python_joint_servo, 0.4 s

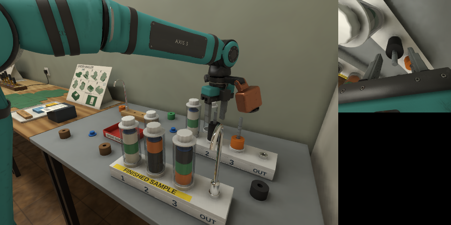R joints 29 9 90 0 80 98, 665 -331 147, 0 0 -100, 81 -59 0, 58. Camera 83 -430 396, 83 41 -37, 44 -90 -1
arm.servo_j([0.501, 0.157, 1.579, 0.000, 1.402, 1.702])
arm.gripper.move(0.058)

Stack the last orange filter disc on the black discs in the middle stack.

arm.servo_j([0.419, 0.141, 1.441, -0.027, 1.557, 1.640])
